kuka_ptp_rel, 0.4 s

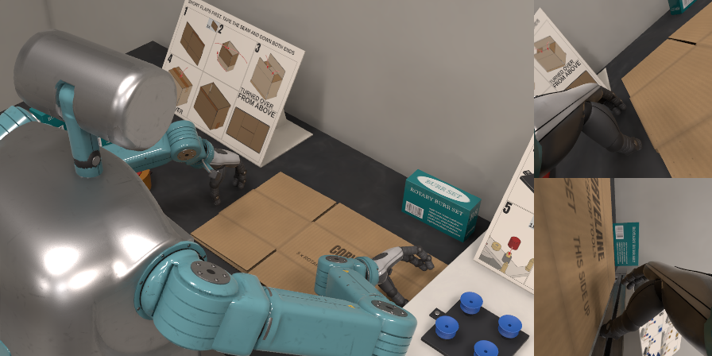R joints 67 30 -100 85 -12 -71 63, 615 -222 818, 47 -59 -66, 88 39 29, 85, tips 15 -3 124, 21 96 125, 4 97 125. L joints 28 34 -29 100 19 -70 41, 537 269 805, 1 -5 -100, -99 -15 0, 62, tips 15 -9 125, 21 -86 125, 4 -86 125. Torso joints 304. Base. Camera -334 -808 1984, 52 57 -64, 73 -68 0

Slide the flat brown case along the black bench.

R: PTP_REL {A1 -1.25, A2 1.47, A3 3.61, A4 0.78, A5 1.26, A6 5.22, A7 5.23}
R: GRIP(84.6)
L: PTP_REL {A1 -0.50, A2 -0.20, A3 -0.13, A4 -0.74, A5 -0.44, A6 1.06, A7 0.02}
L: GRIP(62.1)
